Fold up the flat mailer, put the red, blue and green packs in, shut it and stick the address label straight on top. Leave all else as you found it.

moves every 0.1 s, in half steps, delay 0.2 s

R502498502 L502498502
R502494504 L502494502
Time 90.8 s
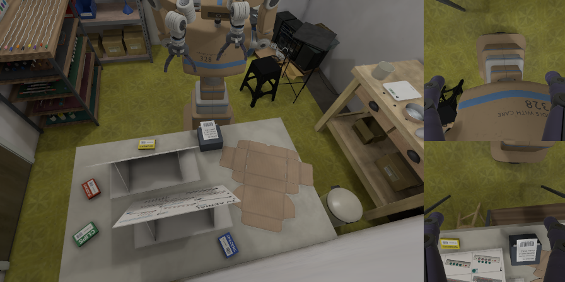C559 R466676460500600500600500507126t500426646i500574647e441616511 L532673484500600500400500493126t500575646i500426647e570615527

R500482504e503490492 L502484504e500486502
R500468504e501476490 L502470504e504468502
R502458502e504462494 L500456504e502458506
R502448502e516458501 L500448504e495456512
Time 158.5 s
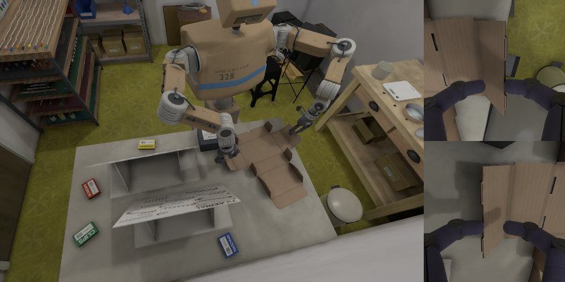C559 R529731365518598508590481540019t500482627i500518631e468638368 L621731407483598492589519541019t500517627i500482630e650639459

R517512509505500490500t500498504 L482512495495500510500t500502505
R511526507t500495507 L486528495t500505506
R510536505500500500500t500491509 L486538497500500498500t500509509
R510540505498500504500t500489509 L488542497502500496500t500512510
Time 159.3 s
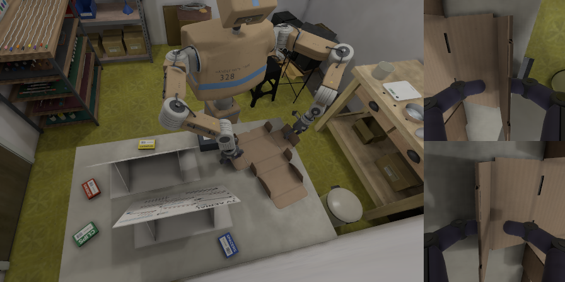C559 R536738368525596512588473539021t500481632i500518631e470645367 L615738404475596489588527540021t500519632i500482630e650644458

Rt500501499 Lt500499499
Rt500502498 Lt500498498
Lt500497498
Rt500503498 Lt500497498
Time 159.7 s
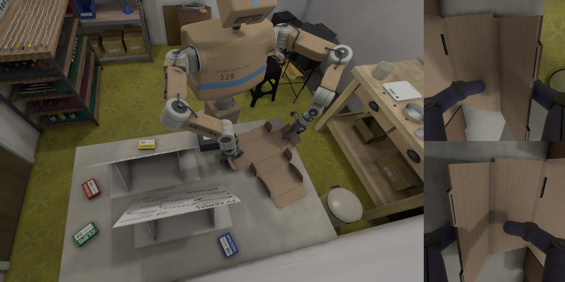C559 R536739368524596511588473539023t500478633i500518631e471646367 L614739404476597489588526540023t500522632i500482630e649645457

R500496502t500503498 L500496502t500497498
Rt500503498
R500496502 Lt500497499
hold
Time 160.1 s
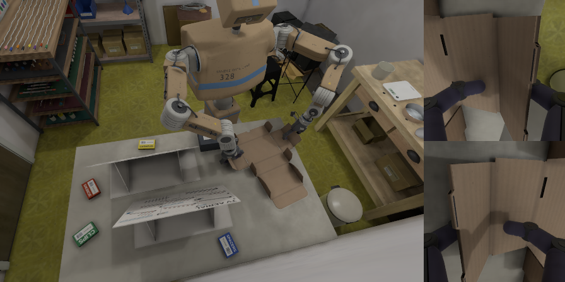C559 R536739368524596511588473539022t500480631i500518631e470646367 L615739404476597489588526540021t500520631i500482630e649645457

Rt500502499
hold
hold
R498498502t500499500i500495500 Lt500500499i500505500
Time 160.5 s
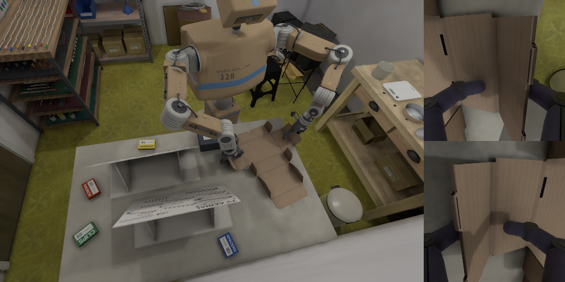C559 R536739368524596511588473539020t500481630i500518631e470646367 L615739404476597489588526540020t500519630i500482630e649645457

R496498502 L500498502t500501500
R494500502i500495500 L502498504
R492500499i500495500 L504498504i500505500
R490500499i500495500 L504500504i500505500
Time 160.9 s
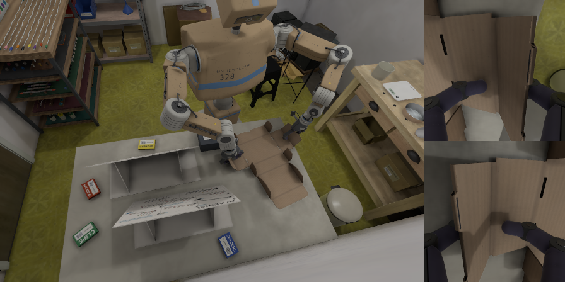C559 R536739368524596511588473539018t500480630i500515631e470646367 L615739403476597489588526540018t500519630i500485630e649645457

R492498501i500495500 L504500504i500505500
R494498502i500495500 Li500505500
R494498502i500495500 L502498504i500505500
Rt500503500i500499499 Lt500498500i500501500
